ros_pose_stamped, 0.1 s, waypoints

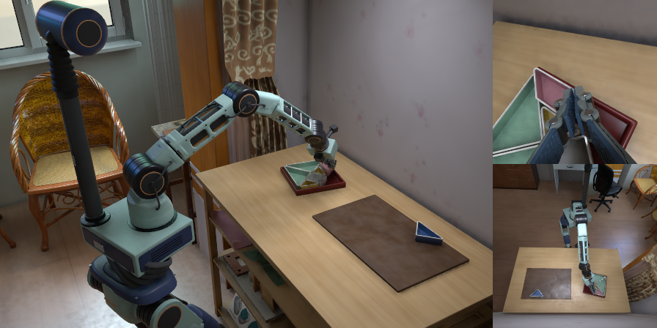R 800 -144 65, 63 12 -76, 18 -98 -1, 2. Base. Camera -702 -1068 1009, 65 60 -47, 66 -75 -5
pose: {position: {x: 0.8002, y: -0.1438, z: 0.0652}, orientation: {x: -0.935, y: -0.081, z: -0.342, w: 0.035}}
gripper: {position: 0.0022}
base: {forward: 0.0000, left: 0.0000, turn_left: 0.000}

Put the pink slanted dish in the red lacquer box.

pose: {position: {x: 0.8006, y: -0.1435, z: 0.0528}, orientation: {x: -0.935, y: -0.091, z: -0.341, w: 0.033}}
gripper: {position: 0.0000}
base: {forward: 0.0002, left: 0.0004, turn_left: 0.000}
